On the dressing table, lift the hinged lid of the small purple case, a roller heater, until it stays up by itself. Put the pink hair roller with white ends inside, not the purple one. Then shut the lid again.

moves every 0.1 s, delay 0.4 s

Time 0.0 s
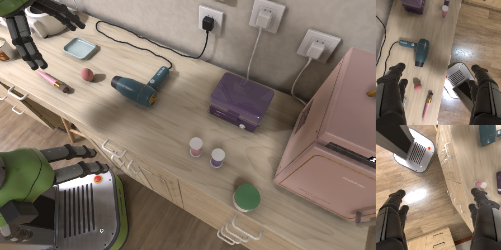C561 R446588273500599515572490568126t518426647i518574647m482574647r482426647e375554252 L420587361535592483467495406126t518574647i518426647m482426647r482574647e344575342

hold
R499502500 L500502500
R499507500e500507500 L500507500e500507500
R500513500e500514500 L499513500e500514500
R500520500e500520500 L499520500e499520500
R500525500e500524500 L500525500e499524499
R499527500e499526500 L500527500e499526500
R500525500e500525500 L499525499e500526500
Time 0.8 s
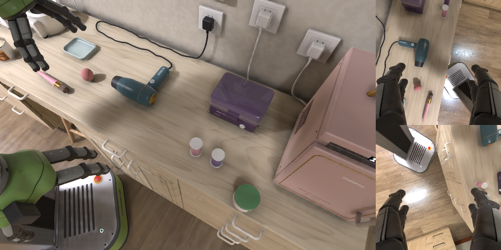C561 R445590273500599515572490568126t518426647i518574647m482574647r482426647e375555252 L420590361534592483467495406126t518574647i518426647m482426647r482574647e344576342

R500524500e500525500 L499524500e500525500
R499522499e500523500 L500522500e500523500
R499521499e499522500 L500521500e500521500
R499520500e500521500 L499520499e500521500
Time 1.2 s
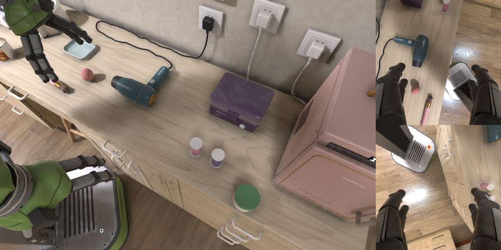C561 R445600273500599515572490568126t518426647i518574647m482574647r482426647e375565252 L420600361534592483467495406126t518574647i518426647m482426647r482574647e344586342

R500521500e500521500 L499521500e500521500
R500521500e500521500 L500521500e500521500
R499521500e500521500 L500521500e500521500
R499520500e500521500 L500520500e500521500
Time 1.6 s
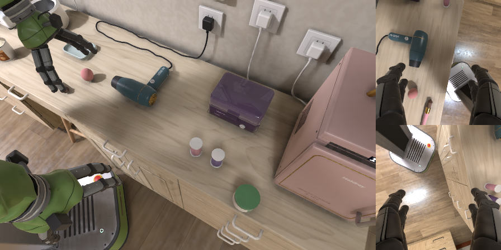C561 R445610273500599515572490568126t518426647i518574647m482574647r482426647e375574252 L420610361534592483467495406126t518574647i518426647m482426647r482574647e344595342

R500517500e500518500 L499517500e500518500
R500511500e501513501 L499511500e501514501
Le501506501
R499501500e500502500 L500501500e501502501
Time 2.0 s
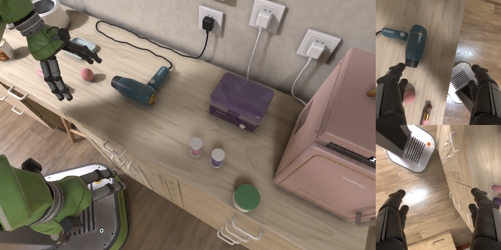C561 R445619273500599515572490568126t518426647i518574647m482574647r482426647e375583252 L420618361534592483467495406126t518574647i518426647m482426647r482574647e344604342

Re499500500 Le499500500
Re500501500 Le500501500
hold
R500500500500499500500t500503500i500497500m500497500r500503500
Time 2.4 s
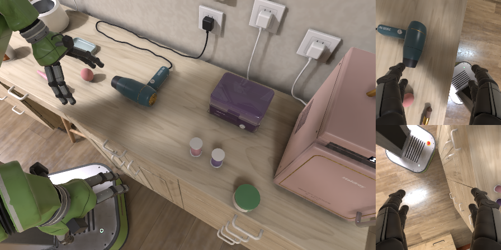C561 R446622273500599515572490568126t518426647i518574647m482574647r482426647e375589252 L420622361535592483467496406126t518574647i518426647m482426647r482574647e344610342

R501500501500495499500t500509500i500491500m500491500r500509500
R503500502500488497500t500512500i500488500m500488500r500512500e503504500
R506500504500478495500t500510500i500489500m500489500r500511500
R509500506500469493500t500508500i500489500m500489500r500511500
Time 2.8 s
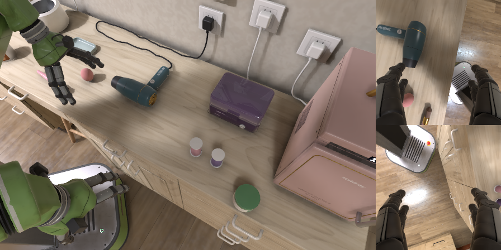C561 R445623273500599515572490568126t518426647i518574647m482574647r482426647e375589252 L420622361535592483467496406126t518574647i518426647m482426647r482574647e344610342

R511500508500459490500t500506500i500489500m500489500r500511500e507504501
R514501509500452488500t500505500i500489500m500489500r500511500e508505502
R517500511499449487500t500506500i500489500m500489500r500511500e510503502
R520499514498449486500t500507500i500489500m500489500r500511500
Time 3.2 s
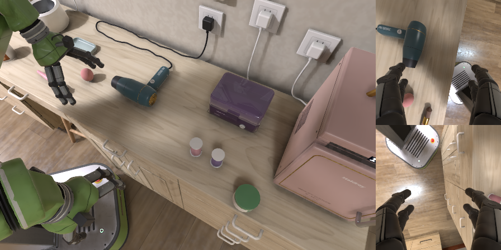C561 R448623274502599515554487583106t518439647i518561647m482561647r482439647e376590252 L420622361535592483467495406126t518574647i518426647m482426647r482574647e344610342

R523498516497449484500t500508500i500489500m500489500r500511500
R526498518497449483500t500508500i500489500m500489500r500511500
R528497519495450482500t500509500i500489500m500489500r500511500e517506505 Le500499500
R529497519494450481500t500509500i500495500m500495500r500505500
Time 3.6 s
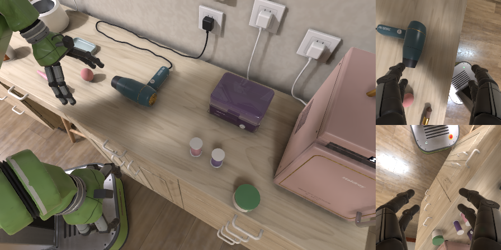C561 R454623279507598516486485598085t518446647i518548647m482548647r482452647e380591253 L420622361534592483467495406126t518574647i518426647m482426647r482574647e344610342

R529496519493450481500t500508500i500495500m500495500r500505500
R528496519491451481500t500510500
R528495520490451480500t500509498i500484496m500484496r500516496
R529495520489451480500t500502500i500499500m500499500r500501500
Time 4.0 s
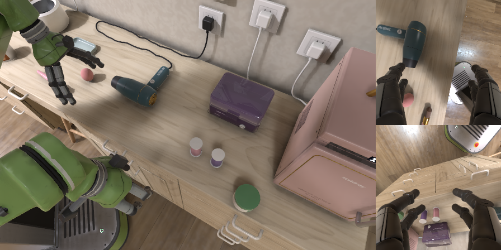C561 R466622286517597519422502563062t518457647i518535647m482535647r482465647e386592254 L420622361534592483467496406126t518574647i518426647m482426647r482574647e344610342

R529496519487452479500t500505499i500495499m500495499r500505499
R529497519486453479500t500500501i500507501m500507501r500493501
R528498519484454478500t500501500
R528499519483454478500
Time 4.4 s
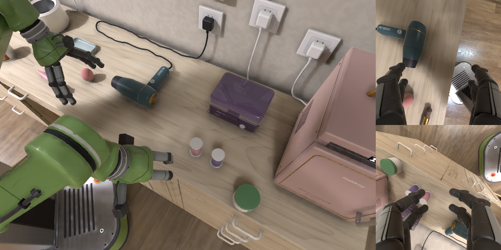C561 R479621294528594522405529494042t518468646i518526646m482526646r482474646e394592257 L420622361534592483467496406126t518574647i518426647m482426647r482574647e344610342

R528502519482455478500
R529503519481455477500e511497507
R529505519479456477500
R528507519478458477500
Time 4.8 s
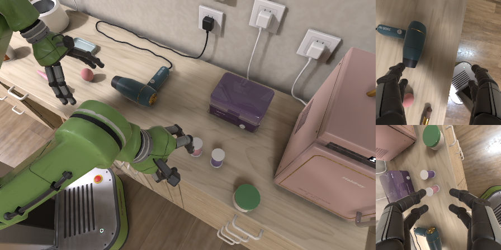C561 R492620302538589524443543430046t518469647i518530646m482530646r482470646e400591260 L420622361534592483467496406126t518574647i518426647m482426647r482574647e344610342

R528511519480463478500
R528512519483469480500
R525512517486476483500
R521511514488482486500
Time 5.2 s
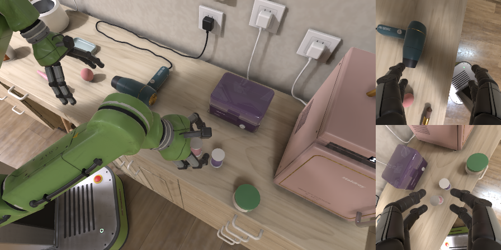C561 R505621310548584526511524404047t518468646i518532646m482532646r482468646e406590264 L420623361534592483467495406126t518574647i518426647m482426647r482574647e344610342

R516510510492489490500
R512508508496494493500
R508505505499497496500
R504503503500499498500
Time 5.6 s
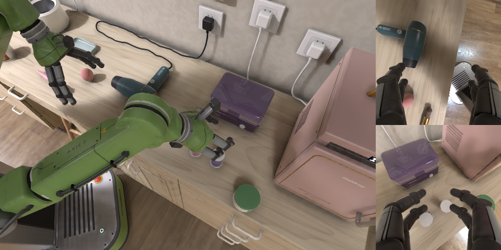C561 R517626318557577528552493415047t518468646i518532646m482532646r482468646e412591267 L420622361534592483467495406126t518574647i518426647m482426647r482574647e344610342

hold
R500501499
hold
hold
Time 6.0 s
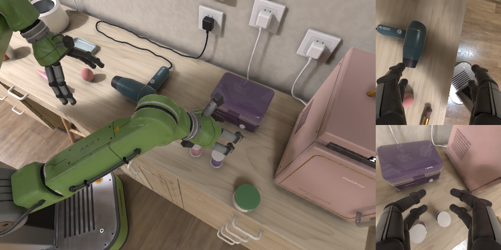C561 R522629321561574529559483421047t518468646i518532646m482532646r482468646e415592269 L420622361534592483467495406126t518574647i518426647m482426647r482574647e344610342

R499499500
hold
R498498500
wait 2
R499501500
R501507503
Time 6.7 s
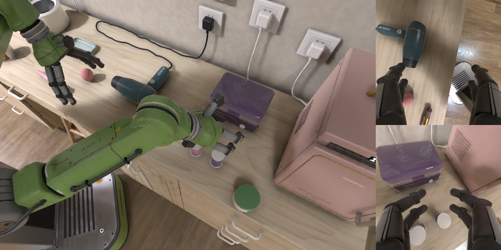C561 R522630321561574529558483420047t518468646i518532646m482532646r482468646e415592269 L420622361534592483467495406126t518574647i518426647m482426647r482574647e344610342

R504515507499500501500
R506523512498500502500
R507528515497500502500
R508529515497500502500
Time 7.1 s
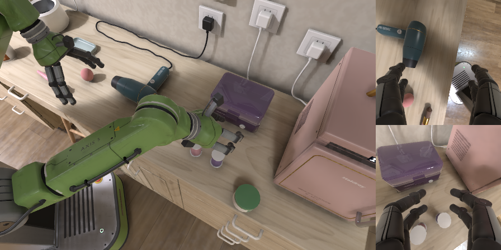C561 R522630321561574529558483420047t518468646i518532646m482532646r482468646e415592269 L420622361534592483467495406126t518574647i518426647m482426647r482574647e344610342

R507527514498500502500
R505521512
R503513509
R502502506
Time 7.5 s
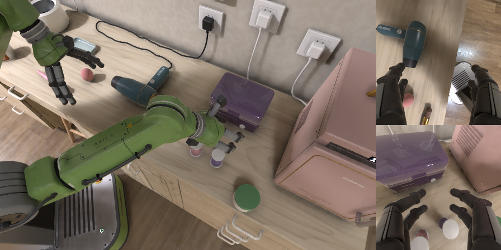C561 R524639326559576527559482421047t518468646i518532646m482532646r482468646e419592273 L420622361534592483467496406126t518574647i518426647m482426647r482574647e344610342

R501494503
R501485502
R501479503501500499500
R503469506503500497500
